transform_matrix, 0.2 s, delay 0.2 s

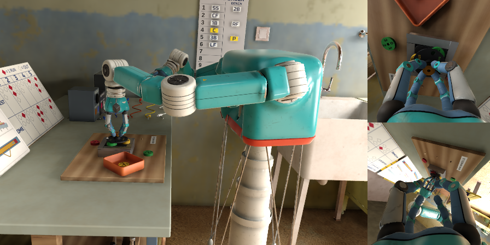R 427 -173 194, 58 59 -57, -67 74 8, 35, tips 0 -24 123, 24 0 123, 0 24 123, -24 0 123. L 547 73 87, -1 1 -100, 65 76 0, 17, tips 0 15 123, 15 0 123, 0 -15 123, -15 0 123. Base. Camera 457 1114 431, -13 -95 -28, -99 12 5
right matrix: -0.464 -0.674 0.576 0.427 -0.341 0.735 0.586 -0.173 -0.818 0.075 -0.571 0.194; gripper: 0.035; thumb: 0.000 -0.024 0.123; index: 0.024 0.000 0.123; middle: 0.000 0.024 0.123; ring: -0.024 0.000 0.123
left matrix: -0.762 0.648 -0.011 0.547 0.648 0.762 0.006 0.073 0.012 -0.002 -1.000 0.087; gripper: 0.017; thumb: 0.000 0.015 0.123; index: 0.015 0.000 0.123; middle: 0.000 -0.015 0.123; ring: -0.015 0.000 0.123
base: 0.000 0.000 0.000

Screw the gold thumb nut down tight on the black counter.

right matrix: -0.463 -0.674 0.576 0.427 -0.341 0.735 0.586 -0.173 -0.818 0.075 -0.571 0.194; thumb: 0.000 -0.023 0.123
left matrix: -0.020 1.000 -0.004 0.547 1.000 0.020 0.004 0.072 0.004 -0.004 -1.000 0.087; gripper: 0.002; thumb: 0.000 -0.004 0.112; index: -0.010 0.000 0.107; middle: 0.000 0.011 0.106; ring: 0.009 0.000 0.108
